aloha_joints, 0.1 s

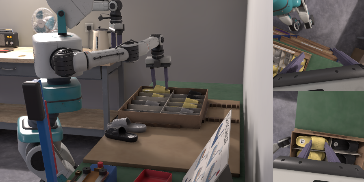R joints 93 -11 -88 39 -92 86 -9, 585 75 85, 12 7 -99, 86 -50 7, 54. L joints -28 131 49 106 128 -91 43, 393 273 250, 0 0 -100, 0 100 0, 128. Torso joints 300. Base. Camera -129 -1939 626, 27 93 -26, 96 -28 -1
[-0.485, 2.290, 0.847, 1.845, 2.230, -1.595, 0.748, 1.00, 1.630, -0.195, -1.532, 0.689, -1.606, 1.506, -0.166, 0.42, 0.300, 0.000, 0.000, 0.000]

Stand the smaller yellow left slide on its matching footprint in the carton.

[-0.484, 2.290, 0.847, 1.845, 2.230, -1.595, 0.748, 1.00, 1.596, -0.189, -1.548, 0.703, -1.619, 1.473, -0.157, 0.38, 0.300, 0.000, 0.000, 0.000]
